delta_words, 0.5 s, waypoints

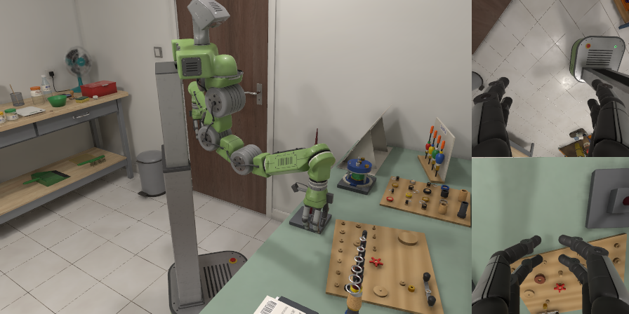R 251 710 989, 1 100 0, 55 0 84, 27, tips 19 -21 147, 18 21 147, -18 21 147, -18 -21 147. L -230 696 1892, 0 100 0, 21 0 -98, 126, tips 18 74 147, 18 -74 147, -18 -74 147, -18 74 147. Base. Camera 820, -1 41 91, 100 3 0

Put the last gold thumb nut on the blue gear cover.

R right 0 tipaway 0 close 1t500500501i500500500m500500500r500500500 L right 0 tipaway 0 B520390534
